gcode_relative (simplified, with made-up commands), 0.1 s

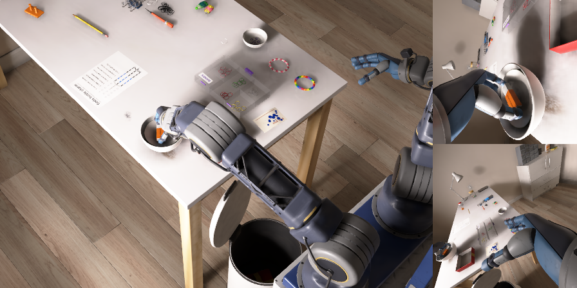R 527 -319 1020, 54 74 -40, 72 -66 -24, 81, tips 13 -10 103, 18 89 104, 3 90 105, -11 90 102. L 864 99 803, 26 27 -93, -78 63 -4, 39, tips 11 -4 105, 13 -73 106, 6 -38 53, -9 -36 47. Camera -40 730 2226, 43 -40 -81, -68 -74 1

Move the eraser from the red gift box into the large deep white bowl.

T1 G91 G1 X-0.1 Y-0.1 Z0.0
T2 G91 G1 X0.0 Y-0.2 Z0.0 A0.0 B0.0 C0.0 S23.9
